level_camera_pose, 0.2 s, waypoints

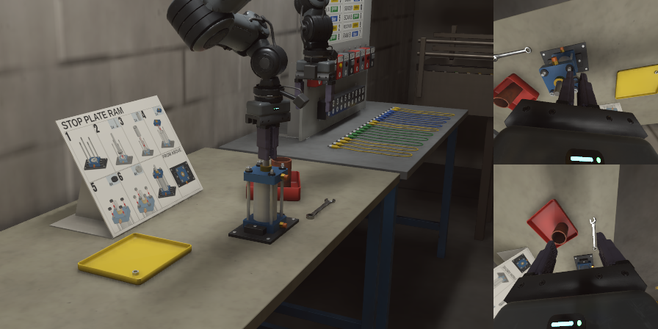R 187 309 1748, 0 100 0, 90 0 -44, 76. L 50 363 1422, 0 100 0, -75 0 -66, 12. Base. Camera 564, 0 26 96, 100 -1 0
R547577687500600500590500456076 L513591606500600500425500434012 B500500500

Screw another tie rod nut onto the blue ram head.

L516593608500600500435500424008
